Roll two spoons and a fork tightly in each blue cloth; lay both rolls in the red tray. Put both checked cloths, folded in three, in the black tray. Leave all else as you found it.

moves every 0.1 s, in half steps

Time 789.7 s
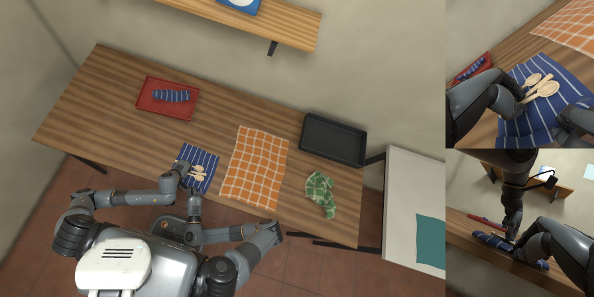C569 R492781292482565574518429567000t515538625i524550625m506550625r486542556e574725245 L487781315508600498469500405015t516469624i525437625m506438624r487458558e388747275

Lm500490501
Lm500492501r500501506
Lr500501505
hold
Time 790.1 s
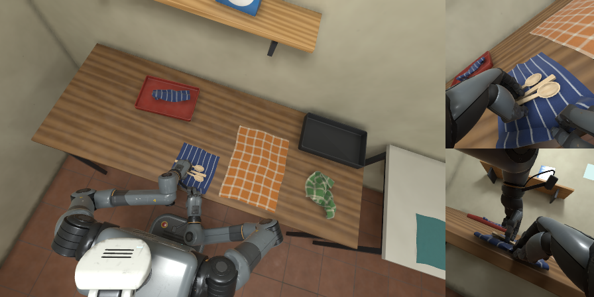C569 R492781292482565574518428567000t515538625i524550625m506550625r486542556e574725245 L487781315508600498469500405026t516474624i525433625m506429624r487459564e388747275

Lm500499500
hold
Lm500500501
Lm500501501
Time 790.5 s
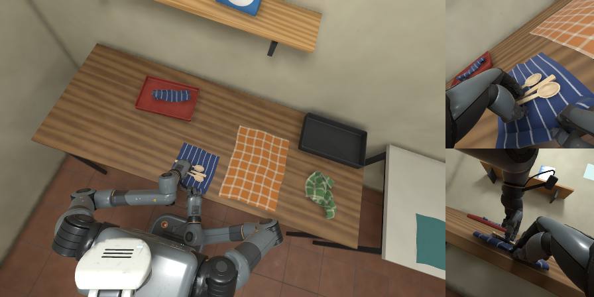C569 R492781292482565574518429567000t515538625i524550625m506550625r486542556e574725245 L487781315508600498469500405027t516474624i525433625m506429624r487460566e388747275

Lm500501501
Lt500499500m500501501
Lm500501500
hold
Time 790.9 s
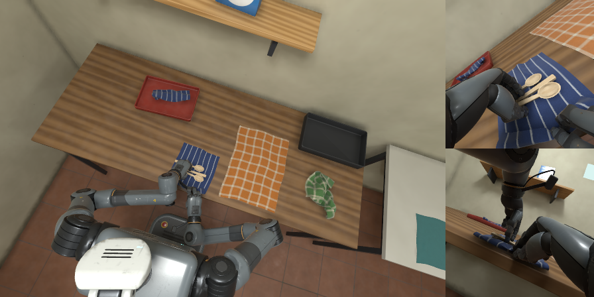C569 R492781292482565574518428567000t515538625i524550625m506550625r486542556e574725245 L487780315508600498469500405025t516474624i525433625m506431625r487460566e388747275

hold
hold
L500496500
L500490500
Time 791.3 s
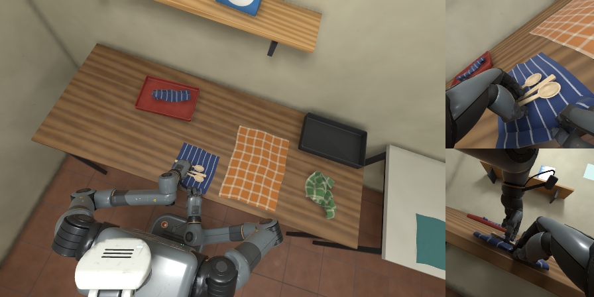C569 R492781292482565574518429567000t515538625i524550625m506550625r486542556e574725245 L487780315508600497469500405024t517473624i525433625m506432624r487460566e388747275

L501482502501500502500m500500501
L501478502m500501500e507496515
L504480507500500504500
L506484513
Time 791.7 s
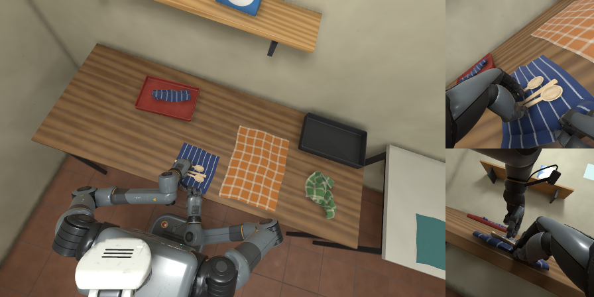C569 R492781292482565574518429567000t515538625i524550625m506550625r486542556e574725245 L488776316506600498469500405024t516473624i525433625m506432625r487460566e389746277

L507490519500498504500m500501500
L506496522502498503500
L509498523502500503500
L509498523500500504500
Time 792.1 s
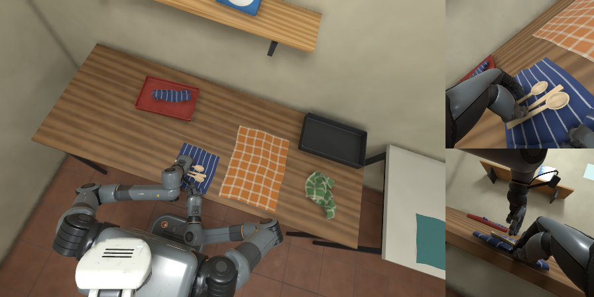C569 R492781292482565574518429567000t515538625i524550625m506550625r486542556e574725245 L489775321504600499470500405024t516473624i525433625m506433625r487460566e393746280

L508498524501498506500
L508500521503498505500
L507508515502500503500
L503512508
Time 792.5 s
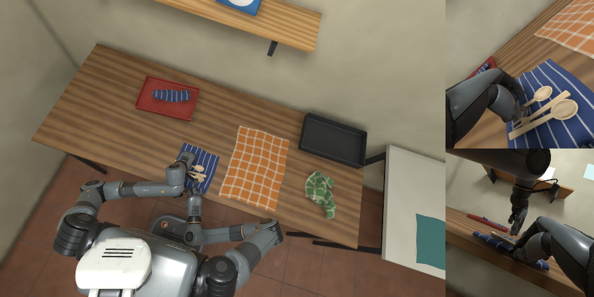C569 R492781292482565574518429567000t515538625i524550625m506550625r486542556e574725245 L491775325500600500471500404024t516473624i525433625m506433625r487460566e396746283

L499512503
L500508500
L500504500
hold
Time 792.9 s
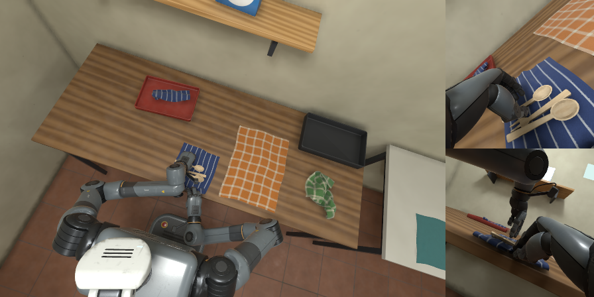C569 R492781292482565574518429567000t515538625i524550625m506550625r486542556e574725245 L491777325500600500471500404024t516473624i525433625m506433625r487460566e396746283

hold
L500504500
L500506500
L500510500
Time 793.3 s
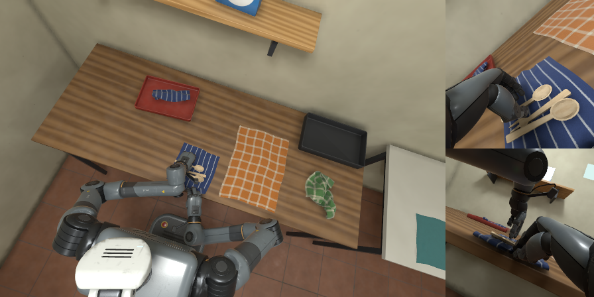C569 R492781292482565574518429567000t515538625i524550625m506550625r486542556e574725245 L491778326500600500471500404024t516473624i525433625m506433625r487460566e396746283

L500512500
L500514500
L500514500
L500514500
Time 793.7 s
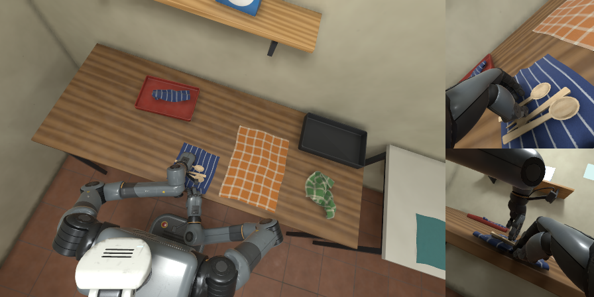C569 R492781292482565574518429567000t515538625i524550625m506550625r486542556e574725245 L491781326500600500471500404024t516473624i525433625m506433625r487460566e396746282

L501512502
L501508502
L500504500
hold
